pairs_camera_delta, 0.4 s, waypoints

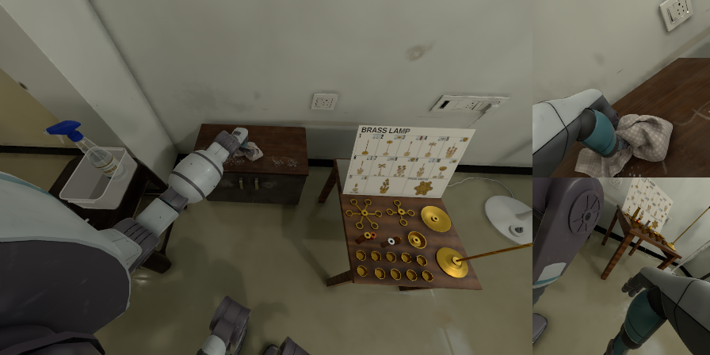R 227 700 592, 0 52 85, 50 -74 45, 119, tips 21 -14 152, 30 130 154, 6 130 155. L -114 -153 1021, 2 35 94, -12 93 -35, 0, tips 21 -47 154, 30 -64 155, 6 -61 152. Base. Head 30 58. Camera 1214, 0 -53 -85

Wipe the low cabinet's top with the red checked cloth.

R: position x=+0 y=+0 z=+0 rotation rx=-0.1 ry=+0.0 rz=+0.0 thumb thumb_x=+0 thumb_y=+0 thumb_z=+0 index index_x=+0 index_y=+0 index_z=+0 middle middle_x=+0 middle_y=+0 middle_z=+0 | L: position x=-110 y=-1 z=+5 rotation rx=+0.0 ry=-4.2 rz=-5.8 thumb thumb_x=+6 thumb_y=-38 thumb_z=-18 index index_x=-2 index_y=+27 index_z=-13 middle middle_x=+1 middle_y=+8 middle_z=-4 | base forward=+0 left=+0 turn_left=+0.0 | head pan=-0.1 tilt=+0.0
